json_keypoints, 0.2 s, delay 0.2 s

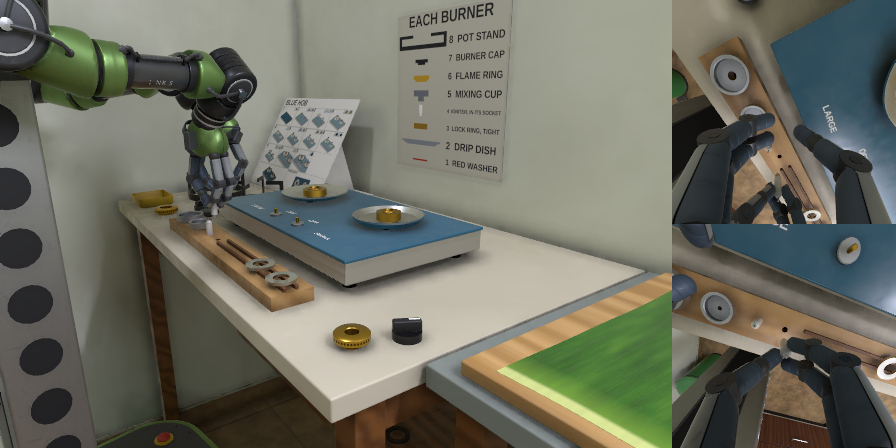R 200 -143 922, -1 0 -100, 25 -97 -1, 0, tips 0 -10 144, 12 12 147, -12 3 145. L 277 -57 933, 1 0 -100, 76 -64 0, 20, tips 0 19 145, 12 -18 146, -12 -18 146. Base. Camera -264 -991 1131, 65 71 -27, 73 -69 -3
{"right": {"points": [201.0, -143.9, 1041.6, 197.8, -133.6, 921.6, 202.9, -153.2, 921.5], "thumb": [0.0, -10.0, 144.4], "index": [11.5, 11.7, 146.5], "middle": [-11.5, 3.2, 144.6]}, "left": {"points": [275.8, -57.5, 1052.6, 291.9, -70.3, 932.7, 261.4, -44.5, 932.5], "thumb": [0.0, 19.2, 145.5], "index": [11.5, -18.0, 146.1], "middle": [-11.5, -17.7, 146.4]}, "base": [0.0, 0.0, 0.000]}

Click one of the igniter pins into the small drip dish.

{"right": {"points": [227.7, -156.6, 1164.1, 228.3, -145.9, 1044.1, 232.5, -165.4, 1044.1], "thumb": [0.0, -6.3, 142.9], "index": [11.5, 3.7, 143.5], "middle": [-11.5, 2.9, 144.5]}, "left": {"points": [275.6, -57.5, 1052.7, 291.9, -70.3, 932.8, 261.3, -44.5, 932.6], "thumb": [0.0, 19.0, 144.9], "index": [11.5, -18.4, 146.2], "middle": [-11.5, -18.4, 146.4]}, "base": [0.0, 0.1, 0.000]}
